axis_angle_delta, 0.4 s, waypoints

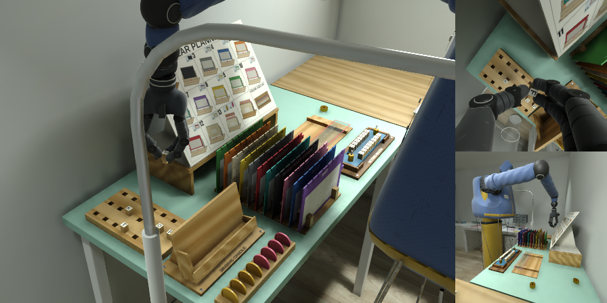R 716 134 188, 4 4 -100, -70 -71 -6, 6, tips 0 -15 176, 15 12 177, -15 14 178. Base. Camera -74 765 856, 56 -61 -56, -74 -67 0

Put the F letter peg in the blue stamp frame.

position: -5.7 -9.6 2.3; rotation: 0.02 0.01 -1.00 36.3; gripper: 0.0; thumb: 0.0 0.3 -0.1; index: 0.0 -0.1 -0.1; middle: 0.0 -0.3 -0.2
base: 0.0 0.0 0.0
